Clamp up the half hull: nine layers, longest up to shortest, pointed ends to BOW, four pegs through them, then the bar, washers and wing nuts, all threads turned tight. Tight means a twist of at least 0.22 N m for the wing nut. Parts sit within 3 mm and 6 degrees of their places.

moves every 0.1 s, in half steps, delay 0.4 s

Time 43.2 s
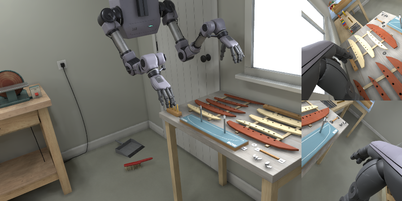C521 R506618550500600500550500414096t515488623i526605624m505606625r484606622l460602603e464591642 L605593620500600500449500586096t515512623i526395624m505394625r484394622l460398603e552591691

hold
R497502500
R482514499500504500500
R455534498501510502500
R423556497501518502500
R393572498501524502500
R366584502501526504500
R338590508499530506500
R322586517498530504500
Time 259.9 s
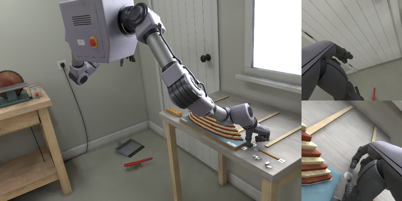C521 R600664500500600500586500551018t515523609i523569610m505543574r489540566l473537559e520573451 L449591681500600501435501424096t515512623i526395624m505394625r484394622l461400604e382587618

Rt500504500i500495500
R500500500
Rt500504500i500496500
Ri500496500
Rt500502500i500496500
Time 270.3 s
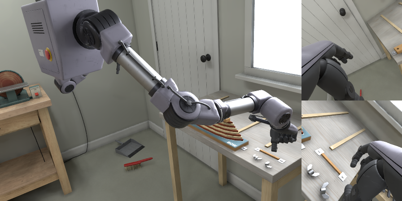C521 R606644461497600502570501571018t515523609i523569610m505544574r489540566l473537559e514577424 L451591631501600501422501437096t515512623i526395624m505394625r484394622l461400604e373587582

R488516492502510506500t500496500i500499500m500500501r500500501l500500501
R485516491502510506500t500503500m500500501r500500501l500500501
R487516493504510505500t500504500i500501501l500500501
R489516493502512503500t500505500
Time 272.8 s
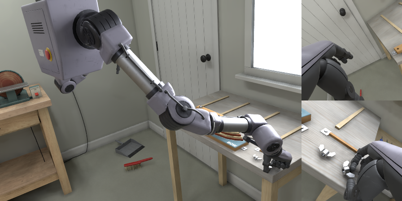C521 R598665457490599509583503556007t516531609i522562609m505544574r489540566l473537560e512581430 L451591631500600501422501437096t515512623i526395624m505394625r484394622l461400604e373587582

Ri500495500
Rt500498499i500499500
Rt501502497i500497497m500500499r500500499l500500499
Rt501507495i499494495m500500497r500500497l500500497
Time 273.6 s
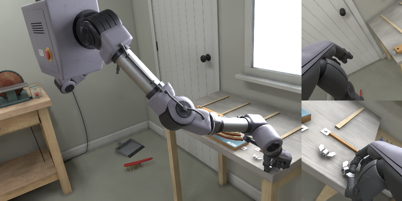C521 R598665456490599509583503556000t516536607i522555608m505544573r489540565l473538559e512581430 L451591631500600501422501437096t515512623i526395624m505394625r484394622l461400604e373587582

R499462506498502497500i499491496m500500497r500500497l500500498
R492440522494502489500i499491495m500500497r500500497l500500498
R477436549489504480500
R467444577485508468500m500500497r500501497l500501498
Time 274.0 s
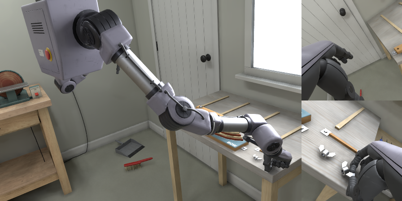C521 R598663456490599509583503556000t515538607i522555608m505544569r489540561l473538556e511581428 L451591631500600501422501437096t515512623i526395624m505394625r484394622l461400604e373587582

R461454595483510460500
R458454602481510457500t503509496m500500497l500501498
R462454600481508457500m500501498r500501499
R463456598481508457500
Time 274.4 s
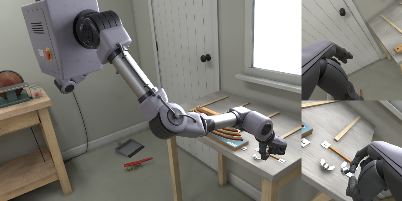C521 R596651465503600502584496553000t515537607i522554609m505544566r488540558l473538554e500586422 L451591631501600501422501437096t515512623i526395624m505394625r484394622l461400604e373587582

R463458598479510458500r500502499l500501499
R462458600479510458500
R463458601478510456500
R461458602478508456500
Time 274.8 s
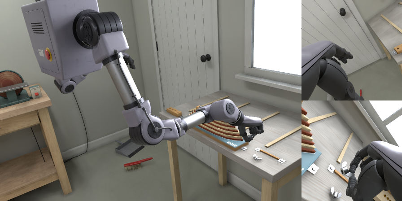C521 R588641485534593488584477550000t515537607i522554609m505545563r488542556l473539552e482597438 L451591631500600501422501437096t515512623i526395624m505394625r484394622l461400604e373587581

R463460601479508458500
R465464597482508458500
R471482579485506466500
R483508549491502479500
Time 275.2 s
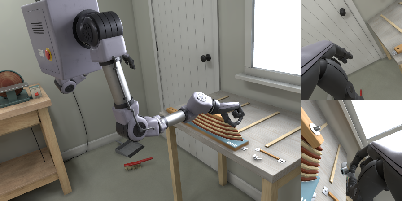C521 R581631504558576471578459548000t515537607i522554609m505545563r488543555l472540551e470600458 L451591631500600501422501437096t515512623i526395624m505394625r484394622l461400604e373588581

R493520521495500491500
R499514506
hold
hold
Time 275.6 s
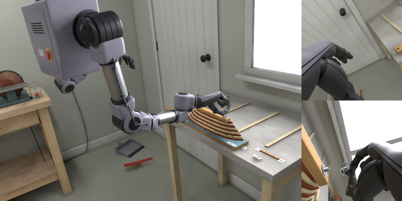C521 R576627519572557461569447550000t515537607i522554609m505545563r488543555l472540551e467599469 L451591632500600501422501437096t515512623i526395624m505394625r484394622l461400604e373587581

hold
R500504500508502501500
R502508499516504500500
R502510499517504499500
R500508500514502499500
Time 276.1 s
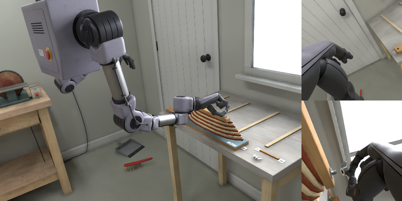C521 R575629520573556461568446550000t515537607i522554609m505545563r488543555l472540551e468599470 L451591631500600501422501437096t515512623i526395624m505394625r484394622l461400604e373587582

R498508501
R498510501503502500500
R496506501t503509497i499490494l500501500
R494502502
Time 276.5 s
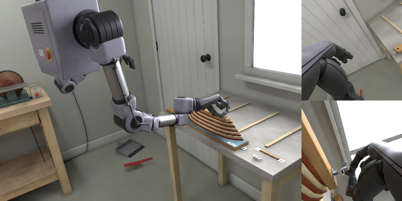C521 R576630520572560465569442543000t515537607i522554609m505545563r488543555l472540551e468599469 L451591631500600501422501437096t515512623i526395624m505394625r484394622l461400604e373587582

R493500501499500498500
R494500502499500496500
R496502501496500485500
R496502501493500478500
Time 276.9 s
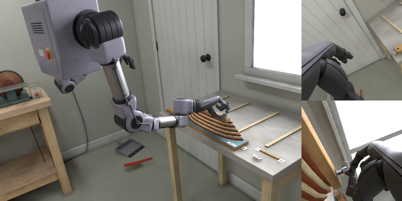C521 R575632520572560466569441541000t515537608i522554609m505545563r488543555l472540551e468599470 L451591631500600501422501437096t515512623i526395624m505394625r484394622l461400604e373587582

R494504499491500469500
R494502502490500465500
R494504502489498463500
R494502502488498466500
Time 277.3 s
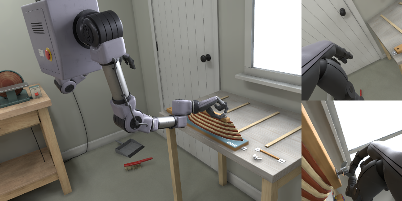C521 R574632521576555464565437542000t515537608i521554609m505545563r488543555l472540551e469599469 L451591631500600501422501437096t515512623i526395624m505394625r484394622l461400604e373587582

R496502501492500471500
R497502502494500477500
R500504500496500485500
R502506499
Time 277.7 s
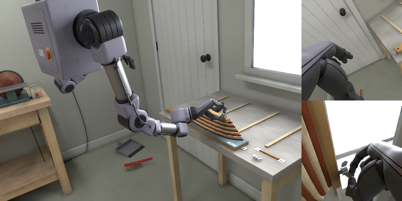C521 R573631521587531462548426548000t515537609i521553608m505545563r488543555l472540551e474598470 L451591631500600501422501437096t515512623i526395624m505394625r484394622l461400604e373587581

hold
hold
Rt503510495i499492495
hold
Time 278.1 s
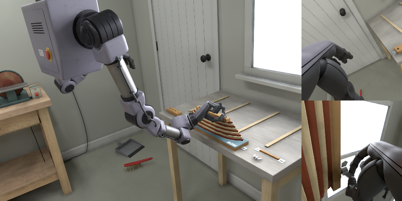C521 R573631521591517461536422551000t515537608i521553608m505545563r488543555l472540551e480597473 L451591631501600501422501437096t515512623i526395624m505394625r484394622l461400604e373587581

Rt503507496i500494496
Rt501502499i500498499
Rt500499500i500499500
R500500500499500498500i500500499
Rt500499500i500500499
Rt500499500i500501499
Rt500497500i500503500
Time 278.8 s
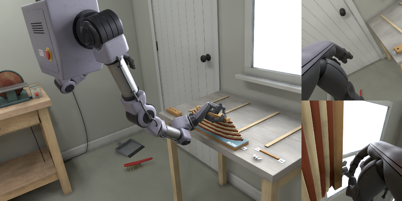C521 R573632521590517461537422550000t514537608i522555609m505545563r488543555l472540551e480597473 L451591631500600501422501437096t515512623i526395624m505394625r484394622l461400604e373587582

Rt501494500i501507500m500499503r500499503l500499502
Rm500500506r500497506l500499504
Rt501498500i500504501m500500506r500497506l500499504
R498498501m500500506r500498506l500499505
R487492506m500499505r500500505
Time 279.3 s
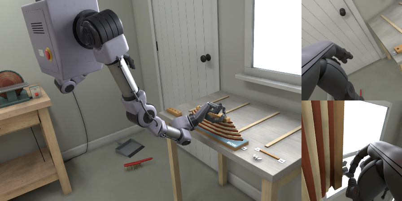C521 R573632521591516461536422551002t514534608i522557609m505545563r488543556l472540551e480597473 L451591631500600501422501437096t515512623i526395624m505394625r484394622l461400604e373587582

R476486509500500503500m500499504l500499503
R483474495502494512500r500500502l500499502
R500466474502486522500m500500502
R519480447500476536500m500500501
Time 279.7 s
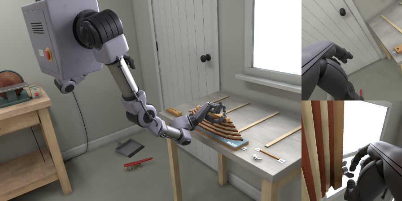C521 R573631521591516461536422551008t515531608i522562609m505544570r489540563l473539557e479597473 L451591631501600501422501437096t515512623i526395624m505394625r484394622l461400604e373587582

R531502432500470546500
R535516429501466550500
R536522433501466550500
R529520449500472538500
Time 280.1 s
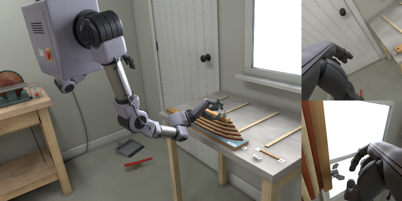C521 R571626519590527466542426553007t515531608i522562610m505543574r489540566l473538559e468600460 L451591631500600501422501437096t515512623i526395624m505394625r484394622l461400604e373587582

R520516464500480528500
R515516470499484524500
R516516469499486524500
R518512471499488521500
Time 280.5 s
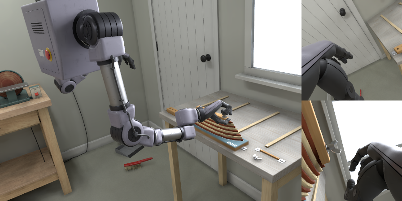C521 R578631505581557486551443564007t515531608i522562610m505543574r489540566l473538559e470599440 L451591631501600500422501437096t515512623i526395624m505394625r484394622l461400604e372587582

R514510476499490518500
R513512477498490517500
R511514481497490518500
R512512483495490517500
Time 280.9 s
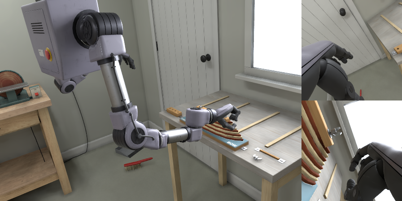C521 R581635499571571495552453571007t515531608i522562610m505543574r489540566l473538559e472598436 L451591631501600501422501437096t515512623i526395624m505394625r484394622l461400604e373587582

R509512483497490515500
R513514477498488520500
R519520467497484528500
R528524458495478535500
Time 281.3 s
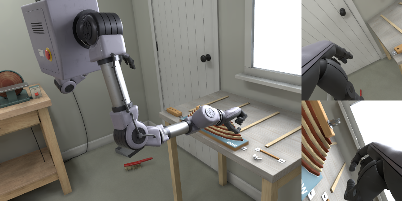C521 R583637495562579500552460575007t515531608i522562610m505543574r489540566l473538559e474598435 L451591631501600501422501437096t515512623i526395624m505394625r484394622l461400604e373587582

R531530450492472542500
R535534444490468549500
R538534442491468550500
R536532446492470547500
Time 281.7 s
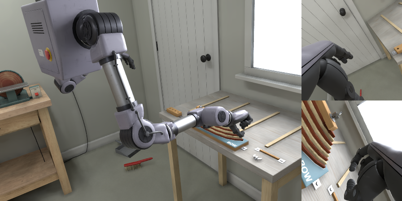C521 R587641489548588503550470581007t515531608i522562610m505543574r489540566l473538559e485593427 L451591631501600501422501437096t515512623i526395624m505394625r484394622l461400604e373587582

R529538456492474542500
R519548475496484527500
R506558488497492512500
R498554494
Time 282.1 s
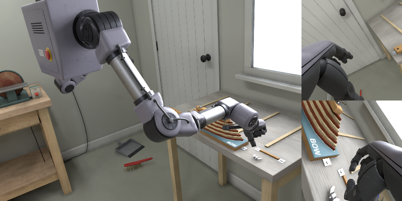C521 R593649477516599503537491593007t515531608i522562610m505543574r489540566l473538559e508583426 L451591631501600501422501437096t515512623i526395624m505394625r484394622l461400604e373587581

R499544498
R502528499500500500500
R500520500
hold
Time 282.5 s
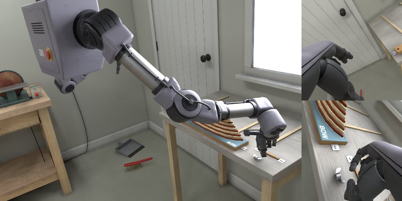C521 R596659472500600501528499596007t515531608i522562610m505543574r489540566l473538559e519578440 L451591631500600501422501437096t515512623i526395624m505394625r484394622l461400604e373587581

hold
hold
Rt500501500i500499500
Rt500504500i499496500
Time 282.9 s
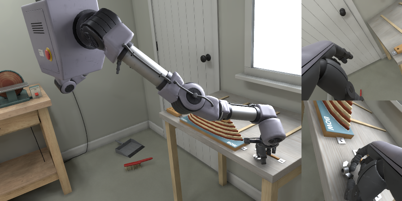C521 R596665472499600502527498596007t515531608i522562610m505543574r489540566l473538559e523576445 L451591631500600501422501437096t515512623i526395624m505394625r484394622l461400604e373587581

Rt500505500i499495500
Ri499495500
Rt500503500i499495500
Rt500502500i499495500
Rt501499499i500499499
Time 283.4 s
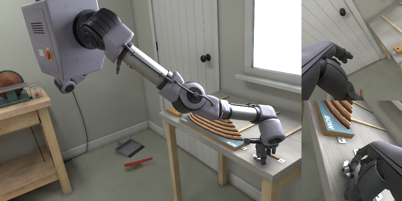C521 R596665472500600501528499596004t515533608i522560610m505543574r489540566l473538559e523576445 L451591631500600501422501437096t515512623i526395624m505394625r484394622l461400604e373587582

Rt501503497i500496496m500500498r500500499l500500499
Rt502508495i500493494m500500497r500500497l500500497
Rt501510495i499492495m500500497
Ri499492496m500500497r500500497
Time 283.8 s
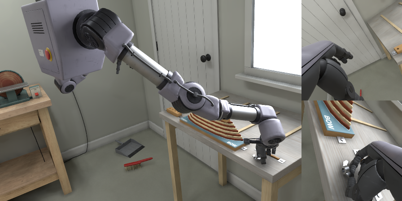C521 R596665472500600501528499596000t515536609i522555610m505543574r489540566l473538559e523576445 L451591631500600501422501437096t515512623i526395624m505394625r484394622l461400604e373587582

R502490499t502509497m500500497r500500497l500500498
R502478499i499492496m500500497l500500498
R497460500499504496500i499491496m500500497r500500497l500500498
R492442503501508492500i499491495m500500497r500501497l500501498
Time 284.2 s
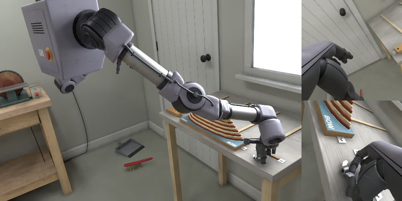C521 R596665472500600501528499596000t515537607i522554608m505544571r489540563l473538557e523576445 L451591631500600501422501437096t515512623i526395624m505394625r484394622l461400604e373587582

R483442508502518480500
R480446513505530468500m500500497r500501498l500501498
R471454518505536461500
R469454522505540458500m500501498r500501498l500501498
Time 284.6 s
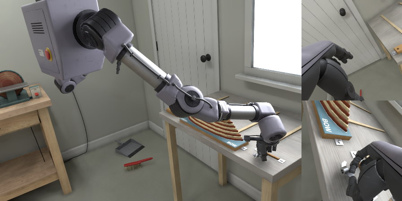C521 R596659472502600501529499596000t514538607i521554609m505544567r489540560l473538554e515580434 L451591631501600501422501437096t515512623i526395624m505394625r484394622l461400604e373587582

R473454521504538456500
R476458521502534458500
R479462519500532462500
R479464519497532464500
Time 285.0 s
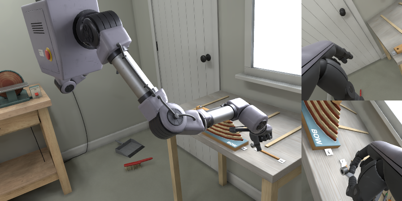C521 R592647474524597500547488587000t514537607i521554609m505544564r488541557l473539552e496587420 L451591631500600501422501437096t515512623i526395624m505394625r484394622l461400604e373587582

R479464519494534464500
R481464521491534463500
R480466523491534463500
R480462523489534460500
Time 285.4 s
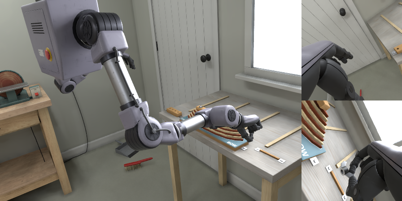C521 R588638478549587492562472574000t514537607i521554609m505545563r488542556l472540551e480594424 L451591631500600501422501437096t515512623i526395624m505394625r484394622l461400604e373587582

R479460525486536460500
R480460523485538461500
R485466522487532467500
R490476516489522476500
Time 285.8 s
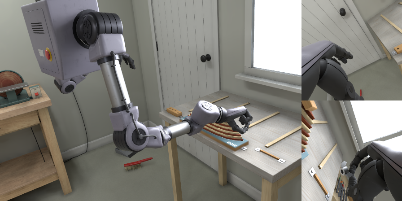C521 R584629481565571474569458559000t514537607i521554609m505545563r488542556l472540551e471598433 L451591631500600501422501437096t515512623i526395624m505394625r484394622l461400604e373587581

R495488507493510488500
R498496501499504496500
hold
hold
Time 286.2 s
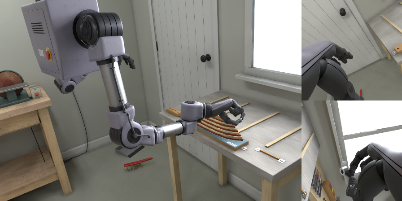C521 R581621485572550452569446547000t514537607i521554609m505545563r488542556l472540551e468600445 L451591631500600501422501437096t515512623i526395624m505394625r484394622l461400604e373587581

B501501502
B501505511
B501512526
B500520544
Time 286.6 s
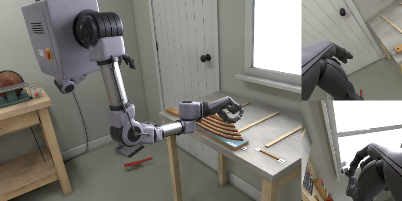C521 R580620486572547449569444546000t514537607i521554609m505545563r488542556l472540551e468600446 L451591631500600501422501437096t515512623i526395624m505394625r484394622l461400604e373587582

B500526558
B500529566
B500531570
B500529566
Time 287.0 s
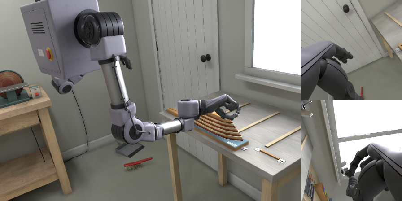C521 R578620500576546454565444551000t514537607i521554609m505545563r488542556l472540551e468600453 L439591637501600501427501432096t515512623i526395624m505394625r484394622l461400604e364587582

B500526557
B500520545
B500512528
hold
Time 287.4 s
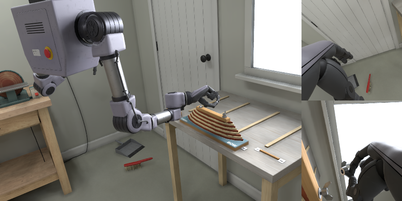C521 R564620540583547469555444562000t514537607i521554609m505545563r488542556l472540551e466600472 L401591647500600501441501419096t515512623i526395624m505394625r484394622l461400604e339587579

hold
hold
hold
hold
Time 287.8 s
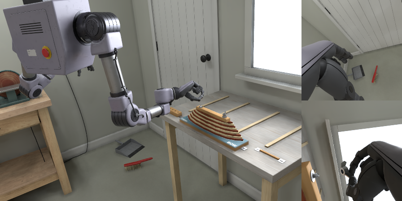C521 R555620558585547477549444567000t514537607i521554609m505545563r488542556l472540551e464600481 L383591649500600501449501414096t515512623i526395624m505394625r484394622l461400604e327587575

R500506500510502500500
R500514500520502499500
R498522501524504499500
R497528500523504500500
